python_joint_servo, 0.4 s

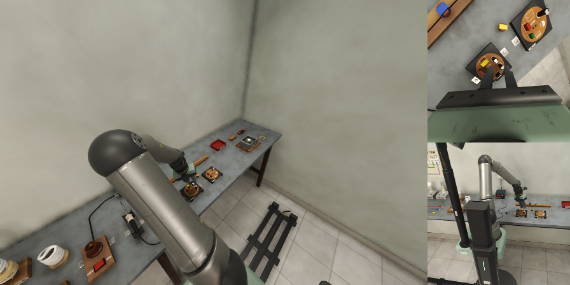R joints -19 37 -47 118 15 36 2, 438 -210 877, -10 -29 -95, -57 -77 29, 24. Torso joints 495. Base. Camera -8 86 1523, 56 -59 -58, -73 -68 0
arm.servo_j([-0.328, 0.643, -0.822, 2.053, 0.255, 0.620, 0.032])
arm.gripper.move(0.024)
torso.move(0.495)
base.move(0.000, 0.000, 0.000)

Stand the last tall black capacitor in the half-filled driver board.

arm.servo_j([-0.395, 0.722, -0.715, 1.917, 0.074, 0.957, -0.138])
